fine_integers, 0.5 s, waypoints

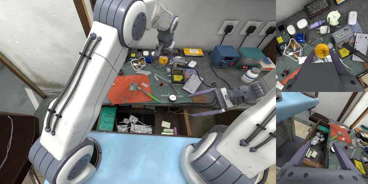R 521 -222 89, -6 90 -43, 95 18 24, 77. L 804 -108 101, 26 -11 -96, -38 -92 0, 52. Camera 233 4 575, 58 3 -81, 6 -100 0
52054,-22239,8897,-12774,-18030,-10777,7700,80435,-10806,10127,29978,-5931,4371,5162

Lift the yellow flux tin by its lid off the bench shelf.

54597,-24053,8360,-14614,-12626,-13814,7400,64394,-16172,10478,29869,-6550,4142,3969
